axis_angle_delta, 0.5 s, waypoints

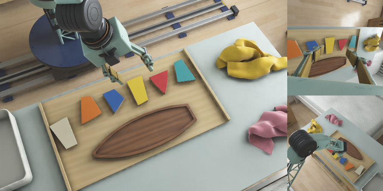R 806 84 944, 11 39 -91, 17 90 40, 102. Camera 1269 -149 1804, -38 23 -89, 45 89 4

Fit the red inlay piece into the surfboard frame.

position: 0.3 3.7 -2.2; rotation: 0.39 0.56 -0.73 41.7
